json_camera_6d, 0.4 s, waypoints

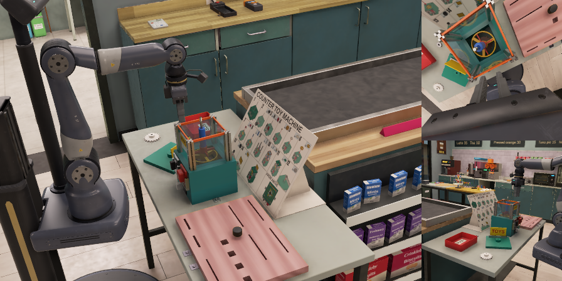R -96 -79 1613, 8 86 51, 16 49 -86, 22. Base. Camera 1805, -7 -87 -50
{"arm": {"position": [-0.096, -0.079, 1.613], "rotation": [0.985, -0.145, 0.098, 0.158, 0.491, -0.857], "gripper": 0.022}, "base": [0.000, 0.000, 0.000]}

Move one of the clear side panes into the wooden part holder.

{"arm": {"position": [-0.019, -0.055, 1.589], "rotation": [0.939, -0.225, 0.261, 0.337, 0.447, -0.829], "gripper": 0.022}, "base": [0.000, 0.000, 0.001]}
